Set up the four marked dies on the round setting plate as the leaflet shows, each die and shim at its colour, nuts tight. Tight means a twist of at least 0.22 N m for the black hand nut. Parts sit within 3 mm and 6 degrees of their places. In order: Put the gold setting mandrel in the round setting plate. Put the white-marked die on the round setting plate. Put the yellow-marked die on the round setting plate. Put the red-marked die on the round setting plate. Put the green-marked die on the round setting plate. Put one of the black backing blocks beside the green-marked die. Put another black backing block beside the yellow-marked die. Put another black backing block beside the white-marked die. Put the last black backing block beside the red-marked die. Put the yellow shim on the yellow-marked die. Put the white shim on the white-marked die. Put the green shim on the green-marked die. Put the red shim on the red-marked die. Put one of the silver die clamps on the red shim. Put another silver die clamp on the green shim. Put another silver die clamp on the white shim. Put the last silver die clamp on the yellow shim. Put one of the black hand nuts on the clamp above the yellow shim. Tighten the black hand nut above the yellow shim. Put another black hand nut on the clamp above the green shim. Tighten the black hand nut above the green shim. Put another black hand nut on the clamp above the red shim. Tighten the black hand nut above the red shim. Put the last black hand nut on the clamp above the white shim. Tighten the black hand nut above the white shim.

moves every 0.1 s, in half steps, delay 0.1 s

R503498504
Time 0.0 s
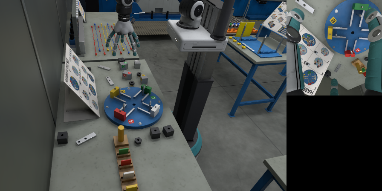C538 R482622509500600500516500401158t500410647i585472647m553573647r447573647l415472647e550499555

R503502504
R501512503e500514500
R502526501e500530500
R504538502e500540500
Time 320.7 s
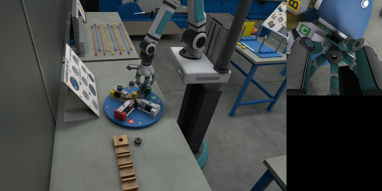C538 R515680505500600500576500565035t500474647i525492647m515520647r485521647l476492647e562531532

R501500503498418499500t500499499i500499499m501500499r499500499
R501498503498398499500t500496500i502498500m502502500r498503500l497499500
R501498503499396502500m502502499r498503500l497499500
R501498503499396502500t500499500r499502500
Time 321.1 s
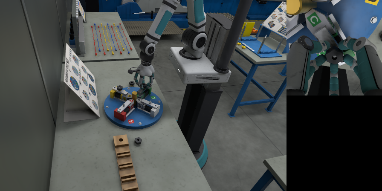C538 R515680505500600500526500597039t500472646i526491647m516522647r484522646l474492646e562531532

R501498503500396500500m501502500
R501498503500396500500
R502500501498396499500t500500501
R502500501498396499500r499501500
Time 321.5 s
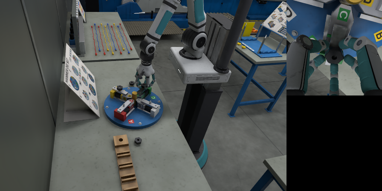C538 R515680505500600500450500587042t500471646i527491647m517524646r483523646l473491646e562531532

R501498503500396500500t500499500
R501498503500396500500
R501498503500396500500
R501498503500396500500
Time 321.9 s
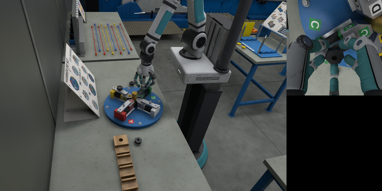C538 R515680505500600500404500526043t500470646i527491647m517524646r482524646l473491646e562531532

R501498503500396500500
R502500501498396499500
R502500501498396499500
R501498503499398502500
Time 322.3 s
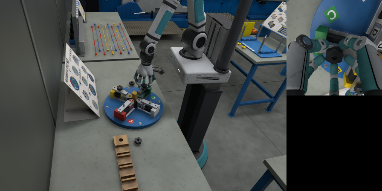C538 R515680505501600500413500450043t500470646i527491647m517524646r482524646l473491646e562531532

R501498503499396502500
R501498503500396500500
R501498503500396500500
R501500503500396500500
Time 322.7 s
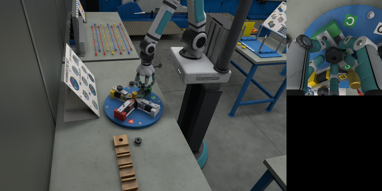C538 R515680505500600500473500404043t500470646i527491647m517524646r482524646l473491646e562531532

R502500501500396500500
R502498501500396500500
R501498503499396502500
R501498503499396502500
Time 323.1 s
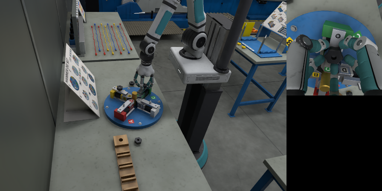C538 R515680505500600500549500413043t500470646i527491647m517524646r482524646l473491646e562531532

R503498504500396500500
R502498501500396500500
R502498501498398499500
R501500503498398499500
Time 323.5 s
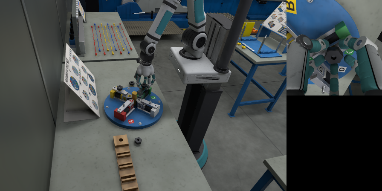C538 R515680505500600500596500473043t500470646i527491647m517524646r482524646l473491646e562531532

R501500503500404500500
R501498503499438502500
hold
hold
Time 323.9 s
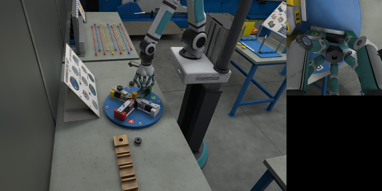C538 R515680505500600500596500529043t500470646i527491647m517524646r482524646l473491646e562531532

hold
R501500503500500500500t500503500i496502499m498498500r502498500l502500500
Rt500504500i495502499m497496500r503497500l504501500
Rt500504500i495502500r503497500
Rt500504500i501500500m497496500r502496500l504501500
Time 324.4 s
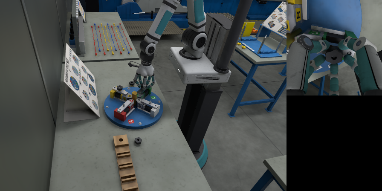C538 R515680505500600500596500529038t500473646i525492647m516522647r484522646l475492646e562531532

R502498501t500505500i501500500m497496500r502496500l499500500
Rt500499500m500499500r502496500l499500500
Rt500503498i493502497m497496497r502497498l505502498
Rt500509496i487504495m492490494r506491495l512504495
Rt500514493i481506491m489485490r510487491l518506491
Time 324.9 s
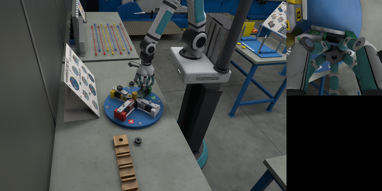C538 R515680505500600500596500529033t500475646i524492646m514519646r486519646l476492646e562531532

Rr510486491
R501498503500524500500m489485491
R501498503500564500500
R502498501500594500500
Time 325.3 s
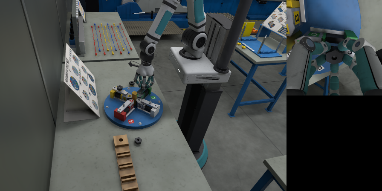C538 R515680505500600500600500507031t500476646i523493646m514519646r487519646l477493646e562531532

R502498501500604500500
R501498503500604500500
R501498503500604500500
R501498503500604500500
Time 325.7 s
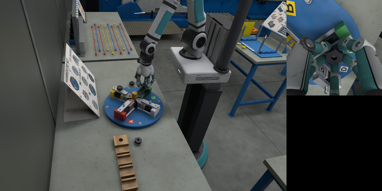C538 R515680505500600500576500435031t500476646i523492646m514519646r487519646l477493646e562531532

R501498503500604500500
R504498502500604500500
R504498502500604500500
R503498504500604500500
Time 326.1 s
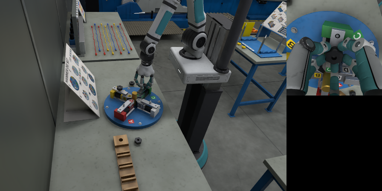C538 R515680505500600500508500400031t500476646i523492646m514519646r487519646l477493646e562531532

R503498504498604499500
R504498502498604499500
R504498502501604498500
R504498502501604498500
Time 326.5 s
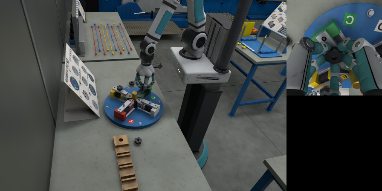C538 R515680505500600500435500424031t500476646i523493646m514519646r487519646l477493646e562531531

R504498502500604500500
R504498502500604500500
R504498502500604500500r509485491l517504491
R504498502500604500500
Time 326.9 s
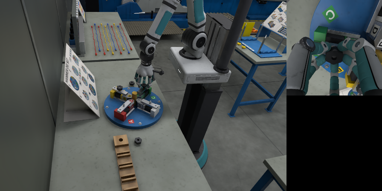C538 R515680505500600500400500492031t500476646i523493646m514519646r487519646l477493646e562531531

R504498502500604500500
R504498502500604500500
R504498502500604500500
R504498502498604499500
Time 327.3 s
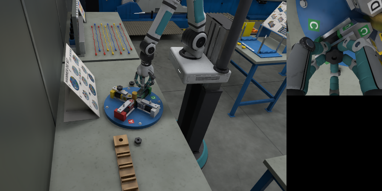C538 R515680505500600500424500565031t500476646i523493646m514519646r486519646l477493646e562531531

R502498501498604499500
R502498501500604500500
R502498501500604500500
R502498501500604500500
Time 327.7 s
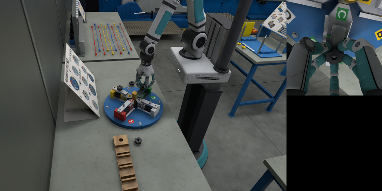C538 R515680505500600500491500600031t500476646i523493646m514519646r486519646l477493646e562531531

R502498501500604500500
R502498501500604500500
R502498501500604500500
R502498501500582500500
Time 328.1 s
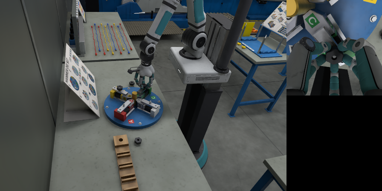C538 R515680505500600500564500577031t500476646i523493646m514519646r487519646l477493646e562531531

R502496501500540500500
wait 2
Rt500509496i487504494m492489493r507489494l512504494
Rt500503499i495501498m497496498r502496498l504501498
Rt500499500i501500500m501500500r500501500l499500500
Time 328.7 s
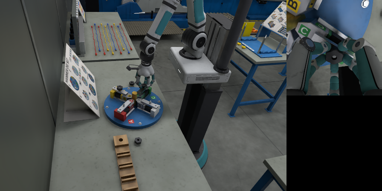C538 R515680505500600500577500564032t500475646i524493646m514519646r486519646l477492646e562531531

R502498501500494500500
R502498501500458500500t500499500m500501500r499500500
R501498503498420499500i500500499r499500500l499500500
R501498503498402499500t500498500i502499500m501501500r498502500l498499500
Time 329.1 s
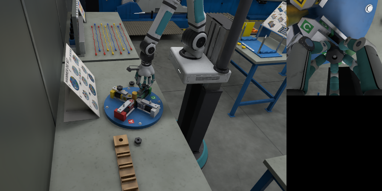C538 R515680505500600500554500584036t500474647i526493647m515522647r485520646l476492646e562531531

R501500503499398502500t500498499m502500499
R501500503499398502500i502499500
R501498503500398500500i500499500
R501498503500398500500m501501500r500501500
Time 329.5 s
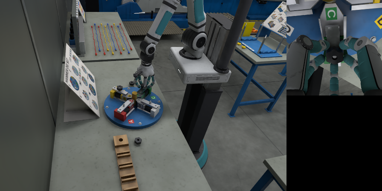C538 R515680505500600500480500598040t500472646i528491647m516522646r484522646l474491646e562531531

R501498503500400500500t500500501i500499500m501502500l499500500
R501498503498400499500t500499501r499501500
R502498501498398499500l498500500
R501500503500398500500
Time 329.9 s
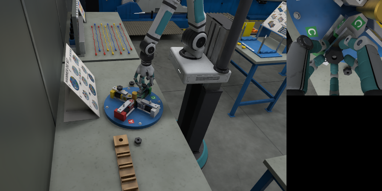C538 R515680505500600500418501557042t500471646i527491647m517524646r483523646l473491646e562531532

R501500503500398500500
R501498503500398500500
R501498503500400500500
R502498501500400500500
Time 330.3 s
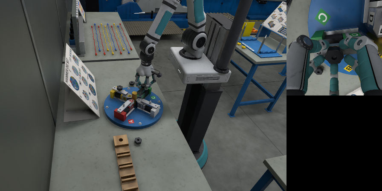C538 R515680505500600500401500484042t500471646i528491647m517524646r483523646l472491646e562531531

R502498501498398499500
R501498503498398499500
R501500503499406502500
R501500503499442502500
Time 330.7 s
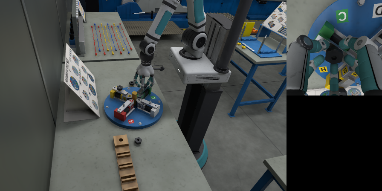C538 R515680505500600500438500421042t500471646i528491647m517524646r483523646l472491646e562531531

R502498501500480500500
hold
R501498503500500500500
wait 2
Rt500501500i498501500m499499500r501499500l501500500
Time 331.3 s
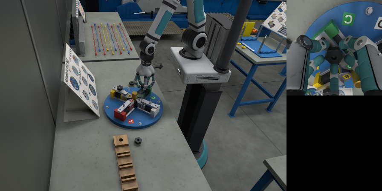C538 R515680505500600500446500416042t500471646i527491647m517524646r483523646l472491646e562531532

Rt500505500i495502500m498497500r503496500l504501500
hold
Rt500505500i495502500m498497500r503496500l504501500
Rt500499500i495502500m497497500r501500500l504501500
Ri500500499m497497500r500500499l502500500
Rt500504499i496501498m499498499r503496498l502501499
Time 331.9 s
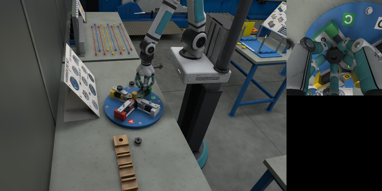C538 R515680505500600500445500416036t500473647i524492647m515520647r485521647l476492647e562531532

Rt500509496i489504494m495493495r507490495l509503495
Rt500514494i482506491m491488492r511485492l516505492
Rt500514493i481506490m489486491r512484490l518506491
R502498501500506500500
R502498501500542500500
R501498503500580500500l517504491
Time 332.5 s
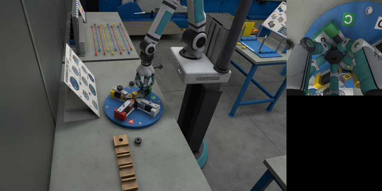C538 R515680505500600500441500419032t500476646i522492646m514519645r486520646l477493646e562531531

R501498503500596500500i482507490
R501498503500600500500
R501498503500602500500
R501498503500600500500
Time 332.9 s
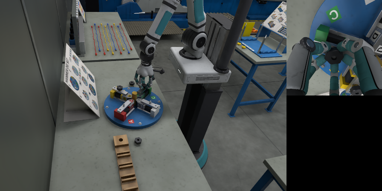C538 R515680505500600500402500479032t500476646i522493646m514519645r486520646l477493646e562531531

R501498503500600500500
R503498504500600500500
R503498504500600500500m489488492r511484490
R503498504500600500500
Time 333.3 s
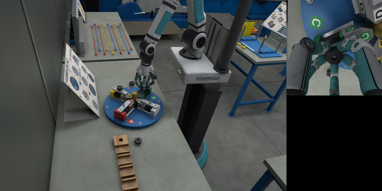C538 R515680505500600500414500551032t500476646i522493646m515519645r486520646l477493646e562531531

R504498502500602500500
R504498502500602500500
R503498504500600500500i482508490m488489492l517502492
R504498502500600500500
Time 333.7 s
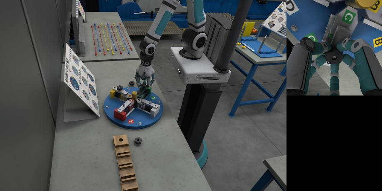C538 R515680505500600500473500596032t500476646i521492646m516518645r487521646l477494646e562531531

R504498502500602500500i483510490m485490492r509482490l518500492
R504498502500596500500i484512490m484492492r507481490l518497492
R504498502500560500500i485515490m482493492r504480491l519494492
R501498503500522500500i485518490r501479491l519491492
